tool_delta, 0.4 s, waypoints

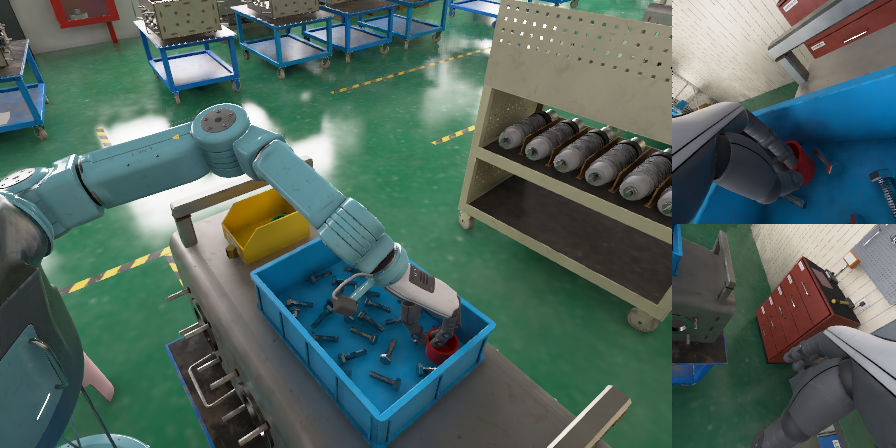R -320 279 -80, 0 100 0, 99 0 -17, 96, tips 15 -12 123, 21 106 124, 4 106 125. L 134 538 388, 10 99 -2, -98 11 17, 2, tips 16 -37 124, 21 -53 125, 4 -54 126. Camera 1408, -1 63 78, 100 1 0

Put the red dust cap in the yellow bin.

R500500500 L484520433500500500498t500494498i500504498m500503499
